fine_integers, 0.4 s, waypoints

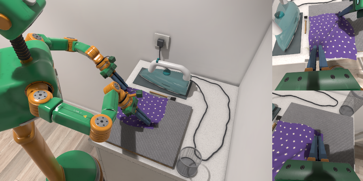R 452 -235 42, 54 -38 -75, -57 -82 0, 2. L 424 -8 57, 50 -51 -70, -72 -69 -1, 7. Camera 199 -732 853, 25 63 -74, 93 -37 0
45203,-23528,4207,26256,-8189,9972,164,42439,-821,5651,24374,-10396,10287,679

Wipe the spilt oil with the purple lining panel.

45804,-22027,4266,26255,-8156,9969,0,43607,385,5254,24025,-10982,9992,683
